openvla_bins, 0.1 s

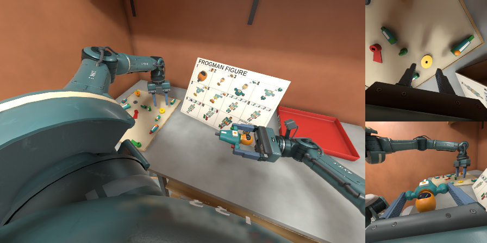R 180 56 474, -98 -17 12, 20 -69 70, 102. L -119 -100 776, 2 81 59, 98 -12 13, 50. Base. Head 47 44. Camera 527, 0 -72 -69

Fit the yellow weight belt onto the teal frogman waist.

128 128 128 128 128 128 213 128 130 130 128 128 128 116 128 128 128 128 128
